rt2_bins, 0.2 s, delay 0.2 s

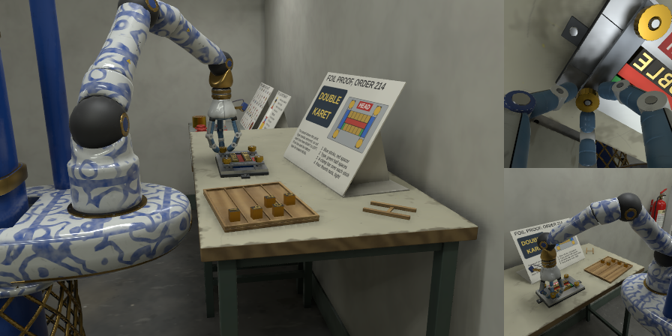R 336 449 49, 0 -1 -100, 9 -100 0, 28, tips 0 -22 146, 19 10 147, -21 11 147. Base. Camera 236 -938 359, 13 96 -26, 99 -14 -2

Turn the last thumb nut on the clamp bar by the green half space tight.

0 128 128 128 128 128 212 196 128 128 128 128 128 128 128 128 128 128 128 128
